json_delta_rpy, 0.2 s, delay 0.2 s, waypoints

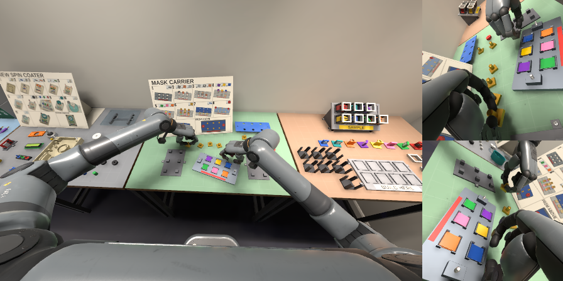R 471 -84 39, 0 0 -100, 51 86 0, 9, tips 18 28 107, 26 64 109, 6 43 74, -13 40 66. L 554 127 48, 1 0 -100, -34 94 -1, 0, tips 17 -34 107, 25 -56 109, 6 -45 64, -14 -43 56. Base. Camera 126 2 618, 62 2 -78, 3 -100 0

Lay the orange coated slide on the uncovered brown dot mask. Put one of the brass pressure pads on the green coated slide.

{"right": {"position": {"x": 89.7, "y": -45.8, "z": 0.1}, "rotation": {"roll": 0.1, "pitch": 0.0, "yaw": 0.8}, "grip": 0.07, "thumb": {"thumb_x": -0.1, "thumb_y": 0.5, "thumb_z": -0.5}, "index": {"index_x": 0.0, "index_y": -2.3, "index_z": -0.5}, "middle": {"middle_x": 0.0, "middle_y": 0.6, "middle_z": -0.2}, "ring": {"ring_x": -0.2, "ring_y": 0.0, "ring_z": 0.2}}, "left": {"position": {"x": -73.0, "y": -62.3, "z": 1.1}, "rotation": {"roll": 0.1, "pitch": 0.3, "yaw": -3.3}, "thumb": {"thumb_x": 1.3, "thumb_y": -5.0, "thumb_z": -1.6}, "index": {"index_x": -0.5, "index_y": 5.2, "index_z": -3.0}, "middle": {"middle_x": 0.0, "middle_y": -0.1, "middle_z": 0.0}, "ring": {"ring_x": 0.1, "ring_y": 0.0, "ring_z": -0.1}}}
